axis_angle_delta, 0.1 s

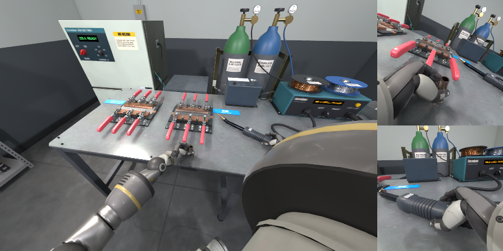R 344 -684 22, 75 5 -66, 29 -92 25, 34, tips 13 16 104, 18 64 105, 4 61 105, -11 58 102, -23 58 92. L 513 -296 40, -34 -84 -43, -93 38 0, 14, tips 15 -25 104, 18 -52 105, 2 -52 105, -10 -47 102, -23 -48 92. Head -36 40. Camera 192 -50 541, 62 -45 -64, -58 -81 0

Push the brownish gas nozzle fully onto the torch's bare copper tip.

right position: 0.0 0.0 0.0; rotation: -0.85 0.32 0.43 0.1; gripper: 1.9; thumb: 0.3 4.3 -2.0; index: -0.1 -2.5 -0.8; middle: 0.0 -1.5 -0.5; ring: 0.0 -0.6 -0.2; little: 0.0 -0.1 0.0
left position: 0.0 0.0 0.0; gripper: 0.0; thumb: 0.0 -3.0 -1.3; index: -0.1 1.8 -0.7; middle: 0.1 1.0 -0.4; ring: 0.1 0.4 -0.2; little: 0.0 0.0 0.0
